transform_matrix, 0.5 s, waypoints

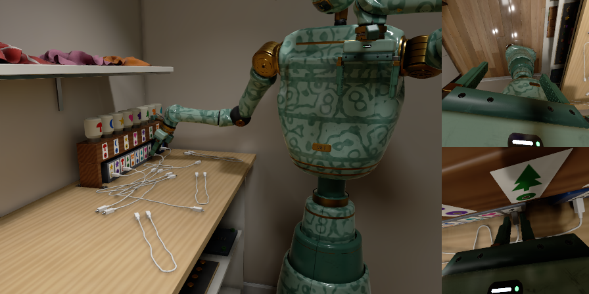R 110 -778 41, 17 -48 -86, -94 -34 0, 21. L 295 141 359, 0 0 -100, 0 -100 0, 110. Base. Camera 1196 317 412, -81 -54 -22, -56 83 0
right matrix: 0.293 -0.940 0.173 0.110 -0.806 -0.340 -0.484 -0.778 0.514 0.002 -0.858 0.041; gripper: 0.021
left matrix: 1.000 0.002 -0.001 0.295 0.002 -1.000 0.000 0.141 -0.001 0.000 -1.000 0.359; gripper: 0.110
base: 0.000 0.000 0.000

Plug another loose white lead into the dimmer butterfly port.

right matrix: 0.153 -0.984 0.086 0.113 -0.845 -0.176 -0.504 -0.752 0.512 0.005 -0.859 0.071
